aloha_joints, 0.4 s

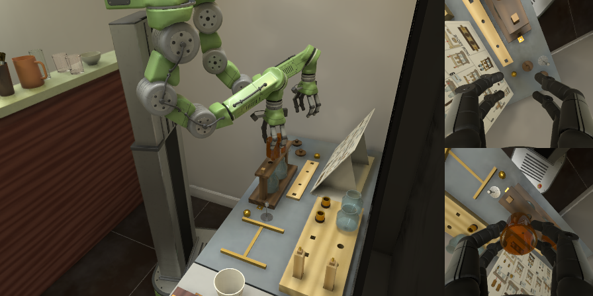R joints -38 -29 63 77 121 145 42, 353 9 233, 0 -1 -100, -47 88 -1, 39, tips 19 -27 146, 18 27 146, -18 29 146, -18 -30 146. L joints 15 5 23 90 106 163 44, 481 305 234, 0 0 -100, -68 74 0, 51, tips 19 34 146, 18 -34 146, -18 -34 146, -18 33 146. Torso joints 820. Base. Camera 410 -1109 878, -20 84 -51, 98 19 -6
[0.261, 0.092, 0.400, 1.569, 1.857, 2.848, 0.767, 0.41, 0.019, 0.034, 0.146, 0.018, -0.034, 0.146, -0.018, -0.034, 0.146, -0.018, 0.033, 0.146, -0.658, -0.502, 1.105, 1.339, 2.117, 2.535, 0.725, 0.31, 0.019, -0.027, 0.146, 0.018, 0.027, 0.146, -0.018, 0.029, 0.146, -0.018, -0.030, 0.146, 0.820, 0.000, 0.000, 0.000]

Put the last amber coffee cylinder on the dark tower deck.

[0.261, 0.092, 0.400, 1.569, 1.857, 2.848, 0.767, 0.41, 0.019, 0.033, 0.146, 0.018, -0.033, 0.146, -0.018, -0.034, 0.146, -0.018, 0.034, 0.146, -0.737, -0.450, 1.019, 1.355, 2.156, 2.497, 0.836, 0.19, 0.018, -0.012, 0.142, 0.018, 0.006, 0.139, -0.018, 0.005, 0.139, -0.018, -0.005, 0.139, 0.820, 0.000, 0.000, 0.000]
